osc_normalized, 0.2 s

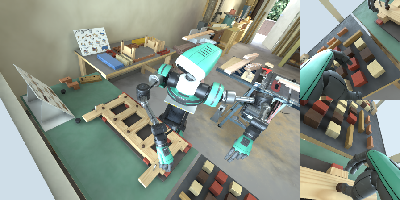R 659 73 85, 2 -1 -100, 52 85 0, 30, tips 15 25 124, 24 69 125, 7 69 125, -10 41 65, -21 40 59. L 461 379 171, 2 1 -100, -96 28 -1, 67, tips 15 -6 124, 24 -88 125, 6 -88 125, -10 -40 66, -22 -39 60. Base. Camera 1078 53 849, -72 -24 -65, -44 89 16

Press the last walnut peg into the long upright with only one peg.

[0.000, -0.003, -0.045, 0.000, 0.000, 0.000, 0.36, 0.001, -0.006, 0.004, 0.000, 0.000, 0.000, 0.000, 0.000, 0.000, 0.000, 0.000, 0.006, -0.003, -0.006, 0.005, 0.000, 0.000, 0.000, 0.000, 0.000, 0.000, -0.40, 0.000, 0.000, 0.000, 0.000, 0.000, 0.000, 0.000, 0.000, 0.000, 0.000, 0.000, 0.000, 0.000, 0.000, 0.000, 0.000, 0.000, 0.000]
